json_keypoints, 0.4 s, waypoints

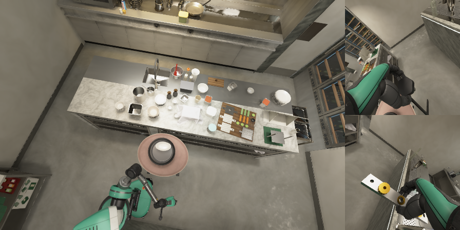R 468 -183 384, 0 -1 -100, 99 -15 0, 26, tips 15 27 125, 24 68 125, 6 68 125, -10 43 56, -22 42 50. L 470 181 386, 0 0 -100, -99 -15 0, 48, tips 16 -13 125, 23 -77 126, 6 -75 126, -10 -43 55, -22 -42 51. Base. Camera 371 423 1925, -1 37 -93, 99 16 5
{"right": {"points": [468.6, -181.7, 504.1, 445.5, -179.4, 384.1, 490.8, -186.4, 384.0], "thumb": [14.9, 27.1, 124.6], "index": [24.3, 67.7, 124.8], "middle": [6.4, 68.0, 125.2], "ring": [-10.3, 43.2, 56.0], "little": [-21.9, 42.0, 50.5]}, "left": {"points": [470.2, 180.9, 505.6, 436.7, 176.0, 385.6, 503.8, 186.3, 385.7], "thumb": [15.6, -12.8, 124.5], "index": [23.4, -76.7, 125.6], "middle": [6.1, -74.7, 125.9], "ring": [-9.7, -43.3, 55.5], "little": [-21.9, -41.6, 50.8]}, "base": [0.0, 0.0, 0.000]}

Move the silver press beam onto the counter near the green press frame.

{"right": {"points": [468.5, -181.6, 505.4, 452.8, -180.4, 385.4, 483.5, -185.1, 385.3], "thumb": [18.1, 61.0, 110.7], "index": [22.3, 51.4, 119.8], "middle": [5.2, 51.7, 118.1], "ring": [-10.7, 42.7, 55.7], "little": [-21.5, 41.9, 50.4]}, "left": {"points": [470.1, 181.1, 505.9, 444.0, 177.3, 385.9, 496.4, 185.4, 386.0], "thumb": [16.9, -36.0, 120.4], "index": [22.5, -65.3, 124.0], "middle": [6.0, -63.3, 122.9], "ring": [-9.8, -42.6, 55.6], "little": [-21.6, -41.6, 50.8]}, "base": [44.4, -0.3, 0.000]}
